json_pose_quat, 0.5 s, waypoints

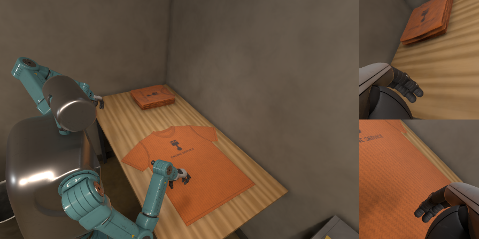R 485 -160 900, 0 0 -100, 100 0 0, 57, tips 15 13 124, 21 84 126, 4 86 125. L 290 563 963, -3 -4 -100, -71 -70 5, 61, tips 15 -10 124, 21 -86 126, 4 -87 125. Base. Camera 75 -666 1788, 48 65 -59, 84 -53 10
{"right": {"position": [0.485, -0.160, 0.900], "rotation": [0.000, -0.707, -0.707, 0.001], "gripper": 0.057, "thumb": [0.015, 0.013, 0.124], "index": [0.021, 0.084, 0.126], "middle": [0.004, 0.086, 0.125]}, "left": {"position": [0.290, 0.563, 0.963], "rotation": [0.023, 0.922, -0.387, -0.009], "gripper": 0.061, "thumb": [0.015, -0.010, 0.124], "index": [0.021, -0.086, 0.126], "middle": [0.004, -0.087, 0.125]}, "base": [0.000, 0.000, 0.000]}

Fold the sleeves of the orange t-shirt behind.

{"right": {"position": [0.518, -0.235, 0.885], "rotation": [0.000, -0.707, -0.707, 0.000], "gripper": 0.060, "thumb": [0.015, 0.009, 0.124], "middle": [0.004, 0.084, 0.125]}, "left": {"position": [0.440, 0.452, 0.931], "rotation": [0.001, 0.830, -0.558, 0.000], "gripper": 0.060, "thumb": [0.015, -0.009, 0.124], "index": [0.021, -0.085, 0.126], "middle": [0.004, -0.085, 0.125]}}
